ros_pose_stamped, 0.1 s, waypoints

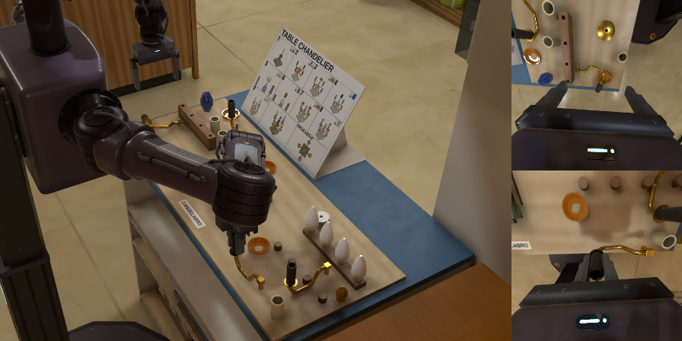R 332 -250 909, 0 0 -100, 7 -100 0, 21. L 410 364 1009, 0 0 -100, -100 0 0, 110. Base. Camera -199 -1228 2022, 40 67 -62, 86 -50 1
right_pose: {position: {x: 0.3318, y: -0.2499, z: 0.9090}, orientation: {x: -0.999, y: -0.033, z: -0.001, w: 0.001}}
right_gripper: {position: 0.0214}
left_pose: {position: {x: 0.4098, y: 0.3638, z: 1.0088}, orientation: {x: 0.707, y: -0.707, z: 0.002, w: 0.000}}
left_gripper: {position: 0.1100}
base: {forward: 0.0000, left: 0.0000, turn_left: 0.000}

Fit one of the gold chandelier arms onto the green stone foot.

right_pose: {position: {x: 0.3322, y: -0.2110, z: 0.9462}, orientation: {x: -0.990, y: -0.138, z: -0.001, w: 0.002}}
right_gripper: {position: 0.0000}
left_pose: {position: {x: 0.4094, y: 0.3643, z: 1.0085}, orientation: {x: 0.707, y: -0.707, z: 0.002, w: 0.001}}
base: {forward: -0.0002, left: 0.0000, turn_left: 0.000}
